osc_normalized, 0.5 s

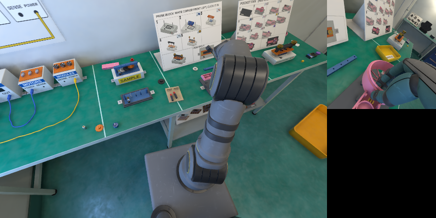R 485 -288 102, 23 0 -97, 22 -97 5, 2, tips 13 33 105, 17 47 105, 4 46 105. Base. Camera 7 142 602, 52 -13 -84, -23 -97 0

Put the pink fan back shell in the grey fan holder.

[-0.003, -0.153, -0.163, 0.004, -0.001, -0.060, 1.00, 0.000, 0.000, 0.000, 0.000, 0.000, 0.000, 0.000, 0.000, 0.000, 0.000, 0.000, 0.000]
